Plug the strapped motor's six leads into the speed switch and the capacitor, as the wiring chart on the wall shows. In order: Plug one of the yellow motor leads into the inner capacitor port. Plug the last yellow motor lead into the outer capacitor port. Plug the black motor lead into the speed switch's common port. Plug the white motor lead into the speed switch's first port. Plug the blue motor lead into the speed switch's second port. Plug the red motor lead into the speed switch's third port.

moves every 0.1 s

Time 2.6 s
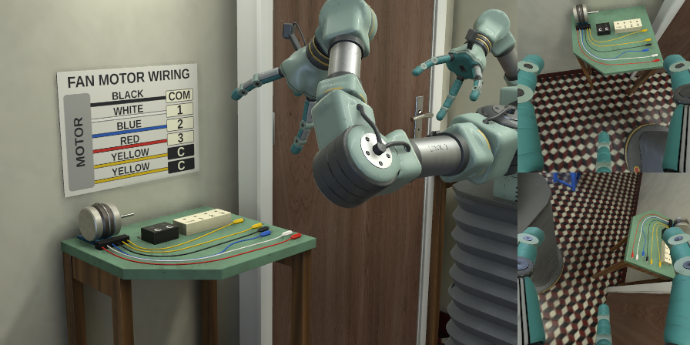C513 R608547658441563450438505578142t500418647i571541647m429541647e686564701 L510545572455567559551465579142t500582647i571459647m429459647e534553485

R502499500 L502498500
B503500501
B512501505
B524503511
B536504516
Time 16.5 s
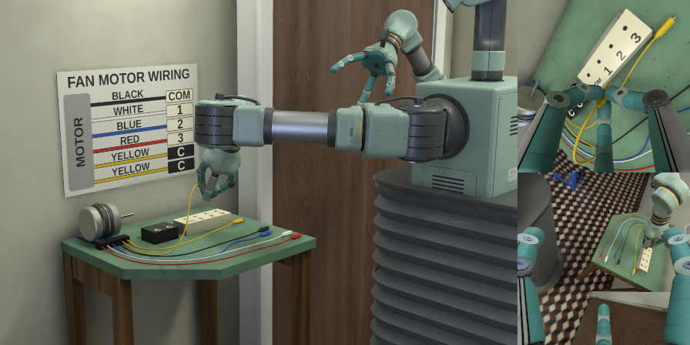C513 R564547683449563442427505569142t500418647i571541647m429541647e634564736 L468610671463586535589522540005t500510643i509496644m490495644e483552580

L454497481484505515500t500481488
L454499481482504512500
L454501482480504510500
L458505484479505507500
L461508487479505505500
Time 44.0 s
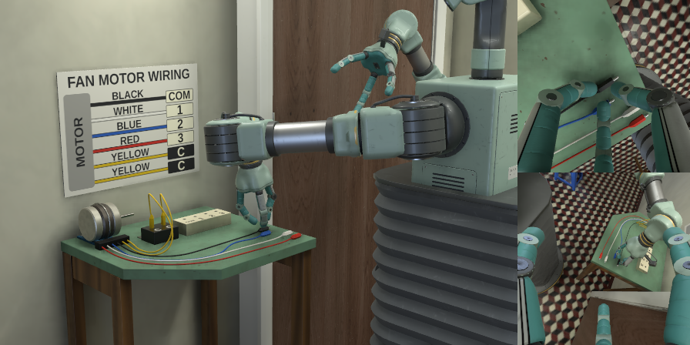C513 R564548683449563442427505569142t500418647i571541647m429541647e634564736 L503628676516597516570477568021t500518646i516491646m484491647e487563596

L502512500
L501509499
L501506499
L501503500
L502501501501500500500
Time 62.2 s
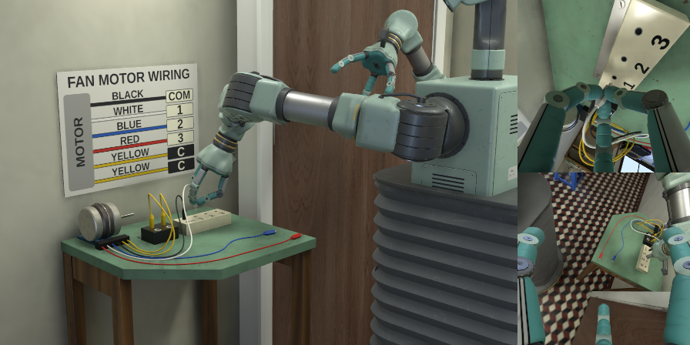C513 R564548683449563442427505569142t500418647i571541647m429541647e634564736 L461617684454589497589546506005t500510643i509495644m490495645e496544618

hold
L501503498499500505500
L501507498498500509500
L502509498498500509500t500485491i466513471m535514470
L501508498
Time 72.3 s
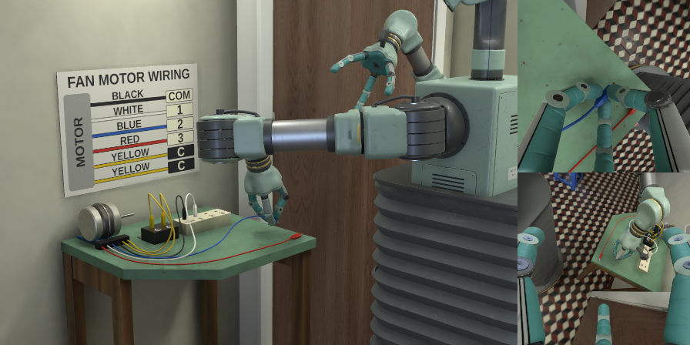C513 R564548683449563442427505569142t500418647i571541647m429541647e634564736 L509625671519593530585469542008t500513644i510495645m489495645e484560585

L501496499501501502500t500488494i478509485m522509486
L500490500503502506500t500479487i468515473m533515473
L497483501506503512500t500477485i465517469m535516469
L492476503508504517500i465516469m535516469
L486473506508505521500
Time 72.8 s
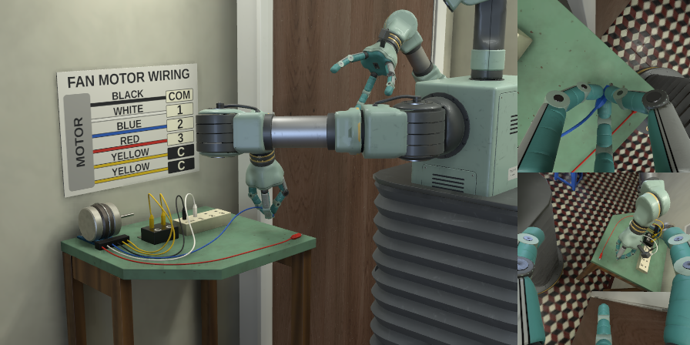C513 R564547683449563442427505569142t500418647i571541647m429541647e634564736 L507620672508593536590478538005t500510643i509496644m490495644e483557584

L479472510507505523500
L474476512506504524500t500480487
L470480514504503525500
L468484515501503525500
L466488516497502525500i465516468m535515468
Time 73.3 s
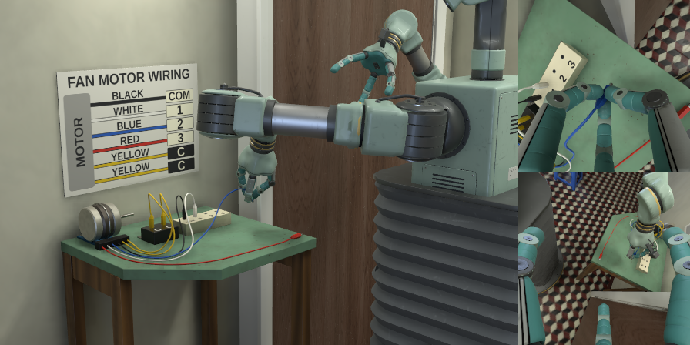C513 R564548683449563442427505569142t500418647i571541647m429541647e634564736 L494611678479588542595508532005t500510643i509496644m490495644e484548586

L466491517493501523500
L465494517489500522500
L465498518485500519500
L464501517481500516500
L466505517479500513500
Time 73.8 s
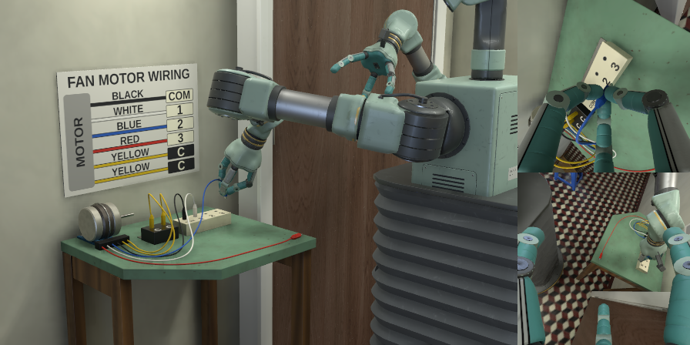C513 R564548683449563442427505569142t500418647i571541647m429541647e634564736 L478611685454585526588539526005t500510643i509496644m490495644e489541602

L469508515477500510500
L474510512477501508500t500481488i464515468m536515468
L480511509478501505500
L486511506482501503500
L492509504486501502500
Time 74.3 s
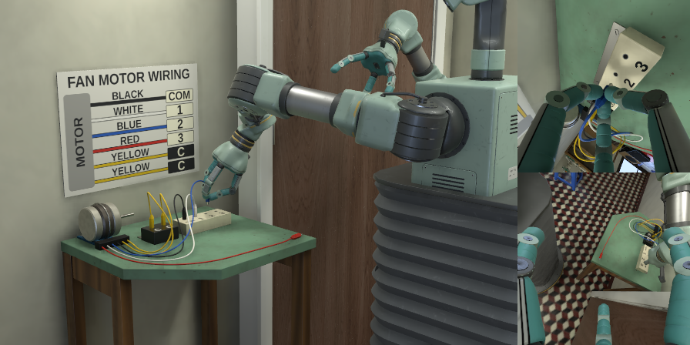C513 R564548683449563442427505569142t500418647i571541647m429541647e634564736 L469615689447585500584553510005t500510643i509496644m491495644e499541621

L496506501492501501500
L499502500496501501500i464515467m536515467
hold
Lt500482488
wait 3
L500499498t500483489i463515466m537515466
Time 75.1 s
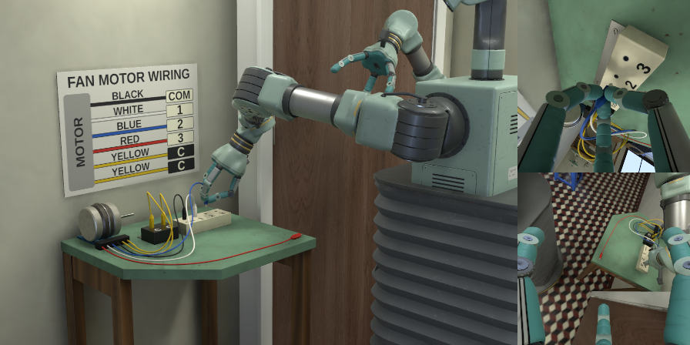C513 R564548683449563442427505569142t500418647i571541647m429541647e634564736 L468617690446584496584555506005t500510643i509495644m491495644e502542626

hold
L499499498
hold
L500499498
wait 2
Lt500484490i463515465m537515465
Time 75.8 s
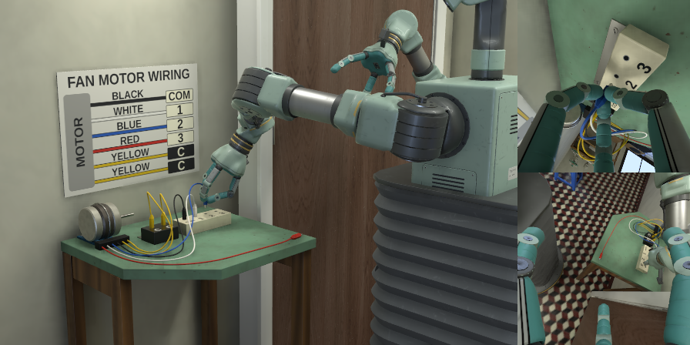C513 R564548683449563442427505569142t500418647i571541647m429541647e634564736 L468617690446584496584554506005t500510643i509495644m491495644e502542625

L500501499500500499500
L500504499501500498500
L500508499
L500508498
L500507498
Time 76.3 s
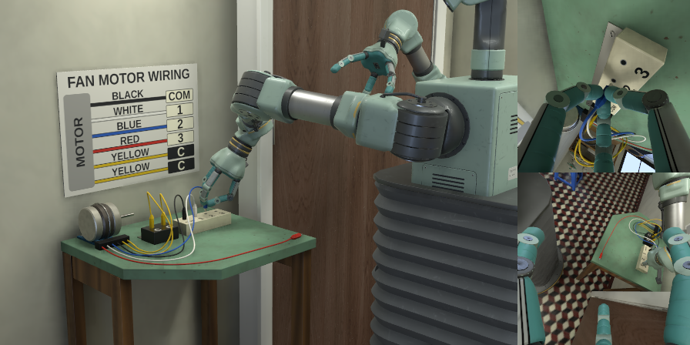C513 R564548683449563442427505569142t500418647i571541647m429541647e634564736 L467620690447585497585553507005t500510643i509495644m491495644e501544625

L500505498501500500500
L500505498
L501506498t500485491i462514465
L501507499
L500509498
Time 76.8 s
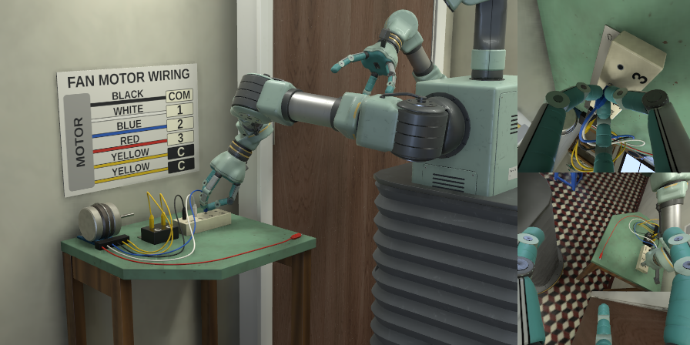C513 R564547683449563442427505569142t500418647i571541647m429541647e634564736 L468622690447585498585553507005t500510643i509495644m491495644e501546625

L500512498i463514466m537514467
L500516497
L500517497t500486492i463514467m536514468
hold
Lt500480486i468520470m531520471
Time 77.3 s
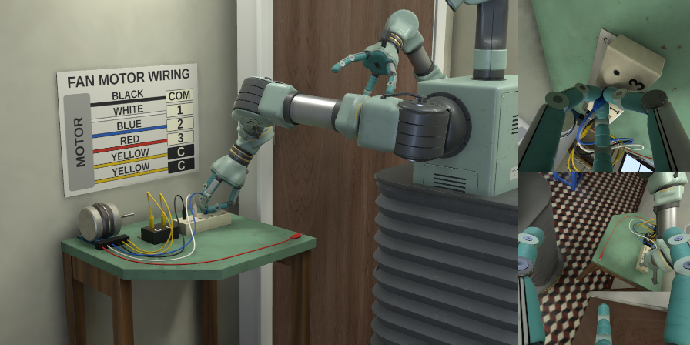C513 R564547683449563442427505569142t500418647i571541647m429541647e634564736 L468624690447584498584553508005t500508642i508493644m491492644e501548626

hold
hold
L499505497
L499499497
L499497497
L500496498
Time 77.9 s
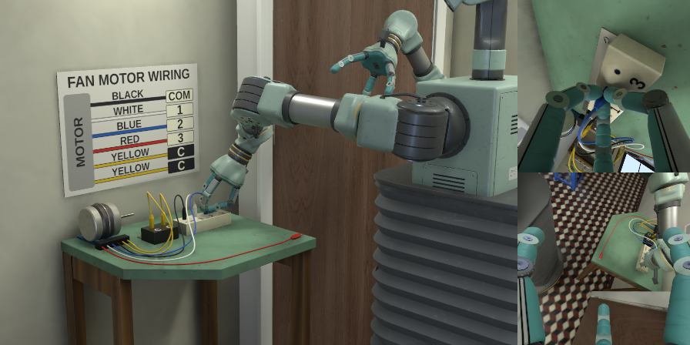C513 R564548683449563442427505569142t500418647i571541647m429541647e634564736 L467624690447585497585553507004t500509642i509495644m491494644e501547625

hold
hold
hold
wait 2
L500498498t500489494i481510488m518510488
Lt500499500i499500500m501500500
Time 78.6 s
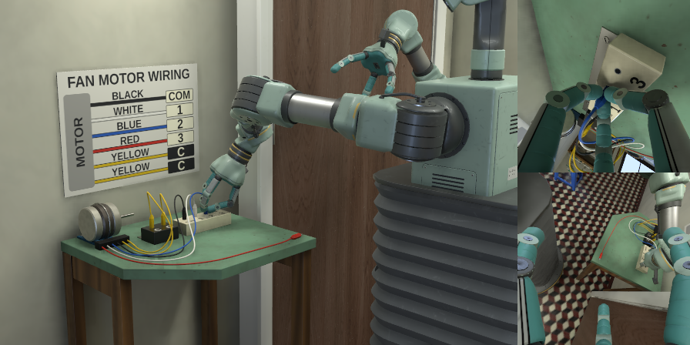C513 R564547683449563442427505569142t500418647i571541647m429541647e634564736 L468624690447585497585553507005t500510642i509495645m490495645e501547625

Lt500501500i501499500m499499500
L500497498
L500493498t500500499
L501487498
L502478496505499500500
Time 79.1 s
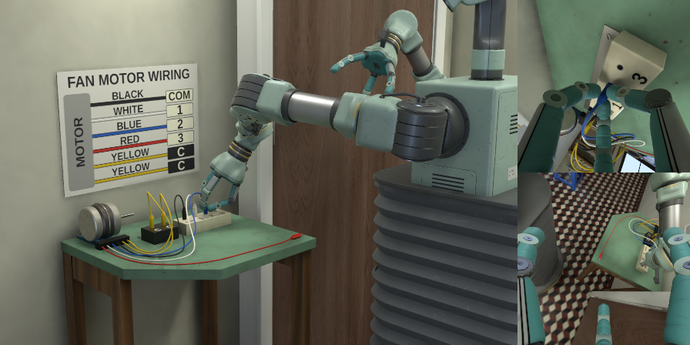C513 R564548683449563442427505569142t500418647i571541647m429541647e634564736 L467621690447585497585553507010t500512643i511494645m489493645e501545625

L505473494510497500500
L511471488516495499500t500498499
L519474483519494498500t500501501i503498500m498499500
L525479478522493496500t500504503i505497501m496498501
L529485475523493494500t500506504m496498502e477501452
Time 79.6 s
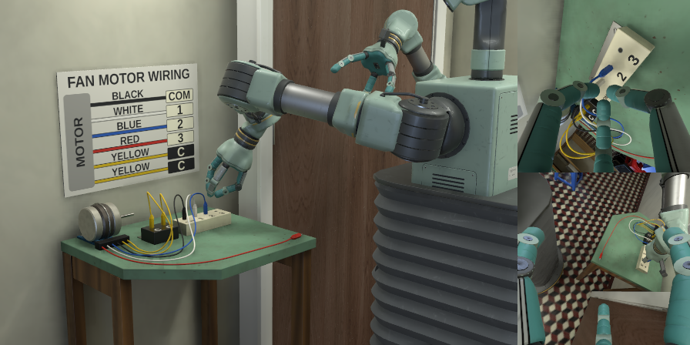C513 R564547683449563442427505568142t500418647i571541647m429541647e634564736 L474611684449585514585547526014t500514644i514492645m487492645e494538612

L530491474522493491500t500505503m497498502
L531495473521494489500i501499501m498499501
L531498474520495487500t500502501
L531499474518495484500
L531500474515495482500
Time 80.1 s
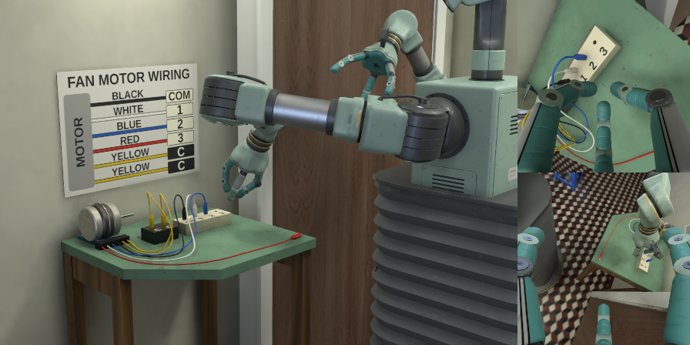C513 R564547683449563442427505569142t500418647i571541647m429541647e634564736 L486610674462586535588521543020t500518647i516491646m484491646e486542591

L531501474512495479500
L531503475508495478500
L531504476506495477500
L531505477503495476500
L531505478501495476500
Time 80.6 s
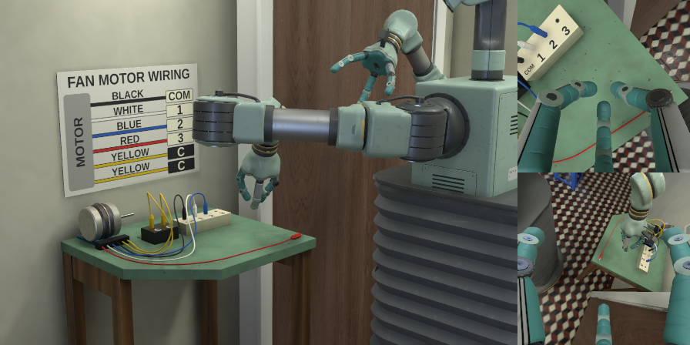C513 R564547683449563442427505569142t500418647i571541647m429541647e634564736 L500612664488590542585488551020t500518647i516491646m484491646e483550575

L531507479498494476500
L531508479496494476500
L530510482495494476500
L527510484494493477500
L523511489493493479500
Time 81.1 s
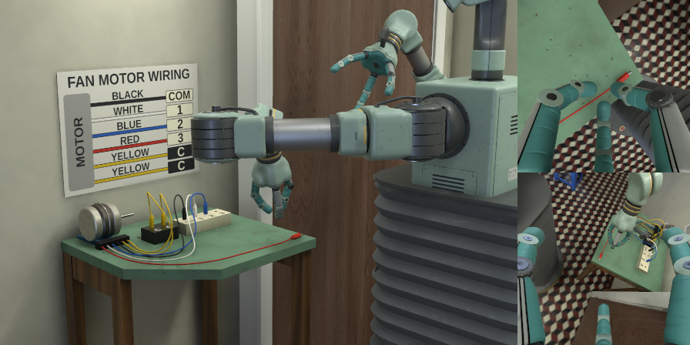C513 R564547683449563442427505569142t500418647i571541647m429541647e634564736 L512616657515592537572465560020t500518647i516491646m484491646e483556568

L518510492493493482500
L512509497494495486500
L508507499496497490500
L504504500497498494500
hold
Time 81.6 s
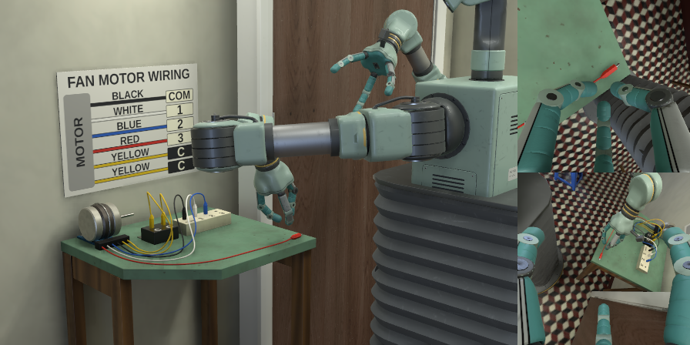C513 R564548683449563442427505569142t500418647i571541647m429541647e634564736 L517620655529591531561458567020t500518647i516491646m484491646e483560569

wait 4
L501499500
hold
L502499501
hold
hold
hold
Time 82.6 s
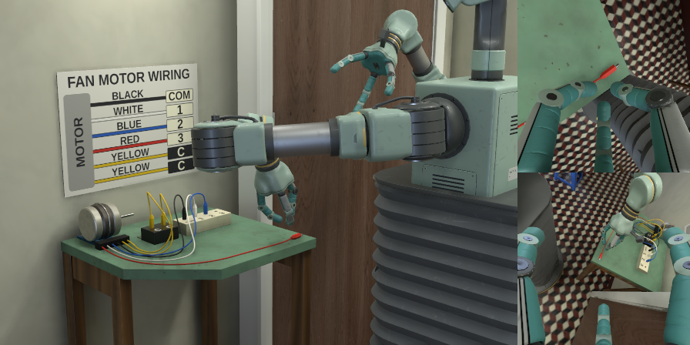C513 R564547683449563442427505569142t500418647i571541647m429541647e634564736 L517620656529591531561458567020t500518647i516491646m484491646e483561569

hold
L505502503498500503500
L509506508495500506500
L513510512492500508500
L514513514490500509500
L512515513491500509500
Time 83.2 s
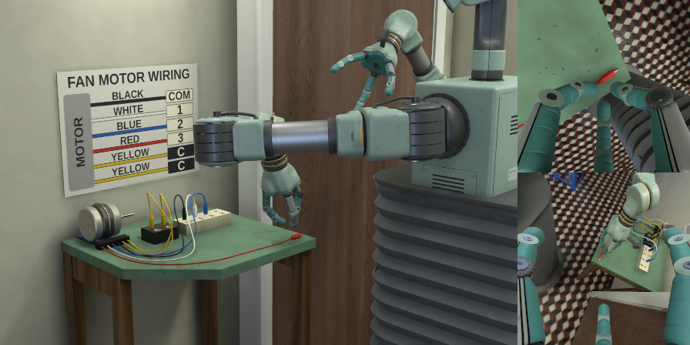C513 R564548683449563442427505569142t500418647i571541647m429541647e634564736 L520623659522595524564467570020t500518647i516491646m484491646e483560579

L510516510492500508500
L507515505
L504514502
L502512500
L501510499
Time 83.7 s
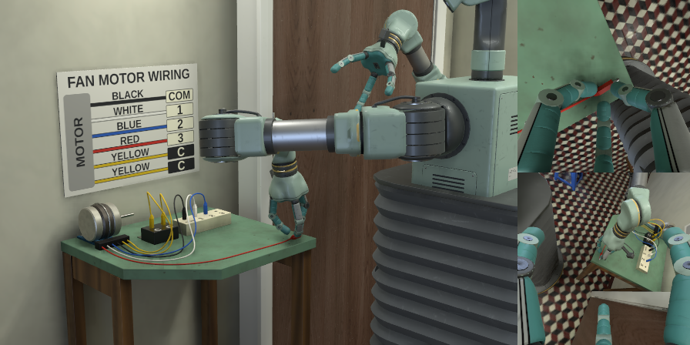C513 R564547683449563442427505569142t500418647i571541647m429541647e634564736 L522630661515597517566477572020t500518647i516491646m484491646e484561588

L500506499
L501503499
L502501500
L503500501
L503500502501500499500t500501500
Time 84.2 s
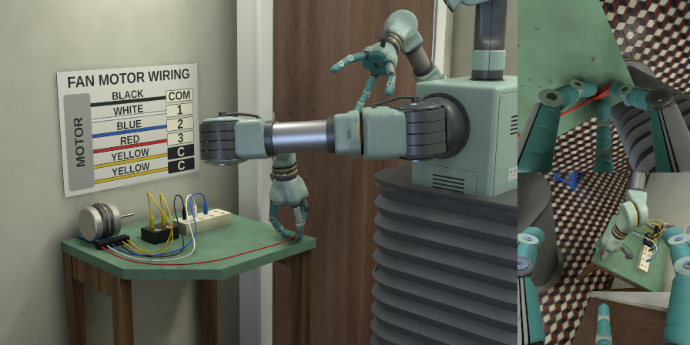C513 R564547683449563442427505569142t500418647i571541647m429541647e634564736 L523631661515597517566477572020t500517646i516491646m484491646e485562588

L503500503
L503500502
hold
Lt500502501
hold
hold
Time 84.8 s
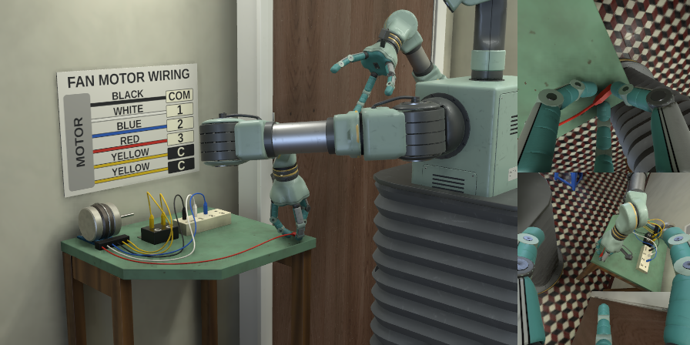C513 R564548683449563442427505569142t500418647i571541647m429541647e634564736 L523632662516597518566476572021t500519647i516491646m484491646e485562589

L501500500502500498500t500501500i496502500m504502500
L502500500504500497500
L502499501505500496500i496502500m504502500
L502499501505500496500i496502500m504502500
L502499501504500497500t500498499i498501499m502501499
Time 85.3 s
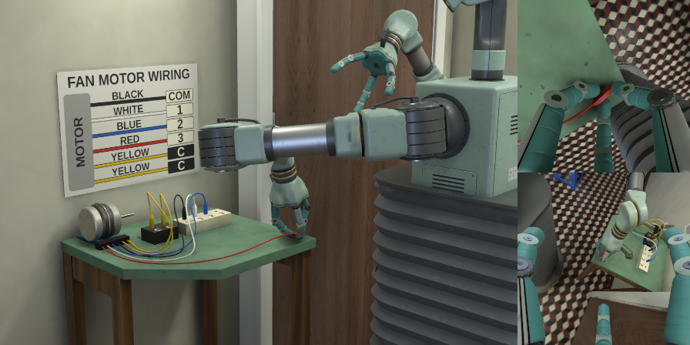C513 R564547683449563442427505569142t500418647i571541647m429541647e634564736 L524632663521595523564469570016t500519646i512493647m488493647e484564586

Lt500494498i493504496m507504496
L501498500501500499500t500490496i488507493m512506493
L501496499501501500500t500491496i487507492m513507492
L501491499503502503500m512506493
L501487498506505506500i488504493m512505493
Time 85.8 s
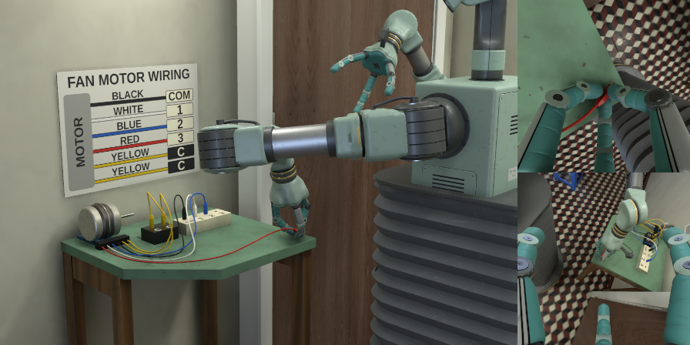C513 R564548683449563442427505569142t500418647i571541647m429541647e634564736 L524630663521594526565467568008t500514644i511496645m489496645e484565585

L501483498508506510500t500495498m512504494
L502481498509507511500
L502485499507505508500i488503494
Lm512503494
hold
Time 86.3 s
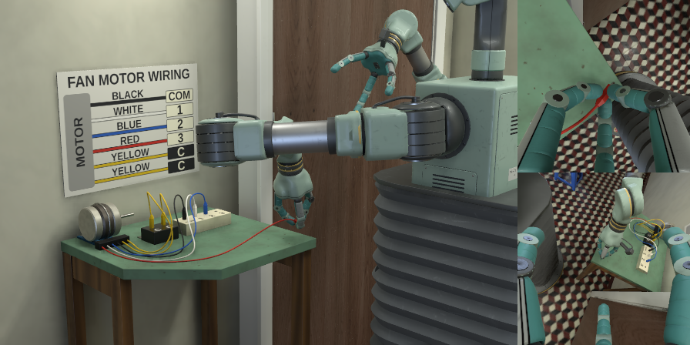C513 R564547683449563442427505569142t500418647i571541647m429541647e634564736 L524625663513593534574469560008t500513644i510496645m489496645e484561582

hold
Lm513503493
Li488503494
L501497499501502502500t500488494i479508487m521508486
L501493499502504506500t500479487i469514475m531515474
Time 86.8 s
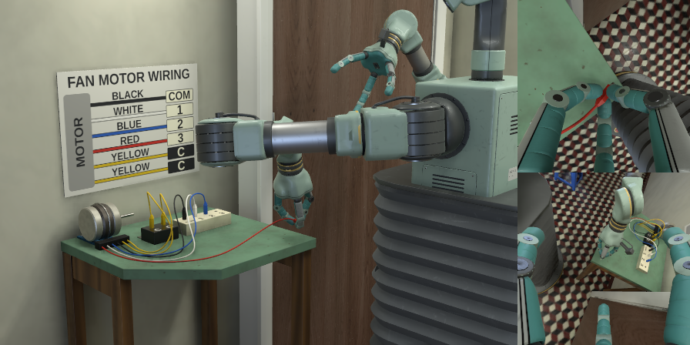C513 R564548683449563442427505569142t500418647i571541647m429541647e634564736 L524625663512593534574469559007t500512644i510496645m490495644e484561582

L499487501503508510500t500478485i467515471m533516471
L496482503503511514500
L491479506503514517500t500480487i467515472
L487479508503515518500m533515472e502473511
L484481510502515518500
